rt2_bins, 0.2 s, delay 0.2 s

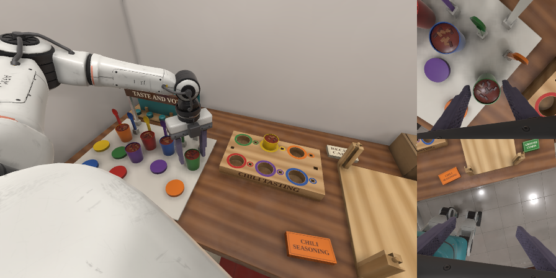R 299 -250 386, 0 0 -100, 0 -100 0, 128. L 404 383 62, 0 0 -100, 93 -36 0, 68. Base. Head 43 42. Camera 131 56 527, 54 50 -67, 68 -74 0

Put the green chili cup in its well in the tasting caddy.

0 128 128 128 128 128 128 0 128 128 127 128 128 128 161 128 128 128 128 128
